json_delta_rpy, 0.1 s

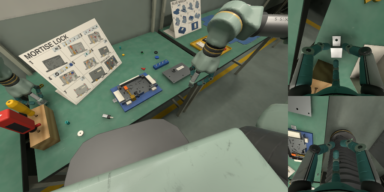R 347 -335 170, 0 0 -100, -100 0 0, 20, tips 0 -12 147, 18 11 147, -18 10 146. L 571 433 33, 2 3 -100, 98 -21 1, 49, tips 0 26 147, 23 -13 146, -39 -23 146. Base. Camera 94 -21 541, 54 -17 -82, -29 -96 0

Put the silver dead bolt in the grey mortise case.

{"left": {"position": {"x": -0.2, "y": 0.1, "z": -1.8}, "grip": 0.34}}
